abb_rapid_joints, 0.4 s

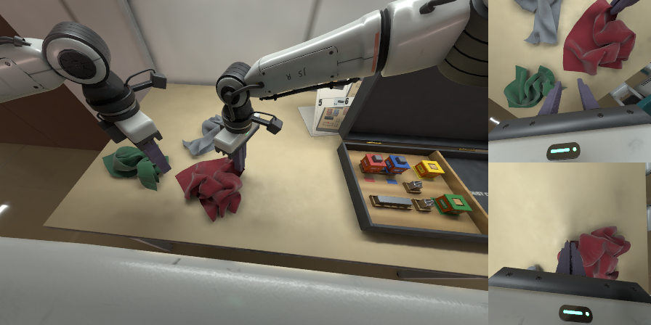R joints 109 -2 -118 85 -66 65 14, 426 49 850, 0 0 -100, -89 46 0, 2. L joints 94 63 -86 124 95 -95 26, 371 257 914, 0 0 -100, -57 -82 0, 40. Torso joints 310. Base. Head 6 54. Camera 142 7 1268, 58 6 -81, 10 -100 0
T_ROB_R: MoveAbsJ [109.4,-1.7,-118.1,85.1,-65.7,64.9,14.0], vmax, fine, tool0;
T_ROB_R: g_MoveTo 2.4;
T_ROB_L: MoveAbsJ [93.5,62.9,-86.3,123.5,95.1,-95.0,26.3], vmax, fine, tool0;
T_ROB_L: g_MoveTo 40.3;
Set_torso [309.6];
Set_base [0.0,0.0,0.0];
Set_head [5.7,54.4];

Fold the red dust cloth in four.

T_ROB_R: MoveAbsJ [109.7,1.4,-118.1,88.2,-66.8,65.2,8.4], vmax, fine, tool0;
T_ROB_R: g_MoveTo 2.3;
T_ROB_L: MoveAbsJ [91.2,61.3,-90.9,124.9,90.7,-89.6,21.7], vmax, fine, tool0;
Set_head [5.8,54.4];
